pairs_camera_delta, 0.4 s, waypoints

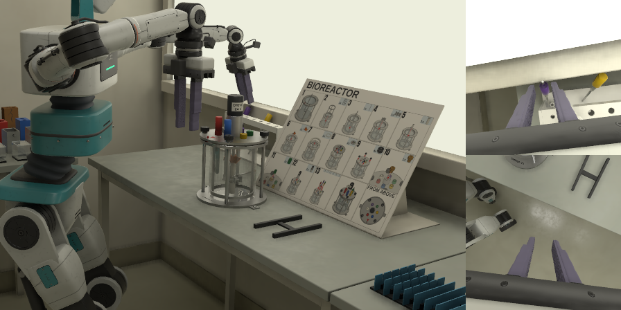R -111 -76 1642, -4 97 24, 75 19 -64, 36. L 55 -216 2595, 20 88 43, 56 26 -79, 34. Base. Camera 607, 4 -97 -24

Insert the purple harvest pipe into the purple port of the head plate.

R: position x=+0 y=+1 z=+0 | L: position x=-2 y=+48 z=+12 rotation rx=+0.0 ry=+0.0 rz=+0.1 | base forward=+0 left=+0 turn_left=+0.0
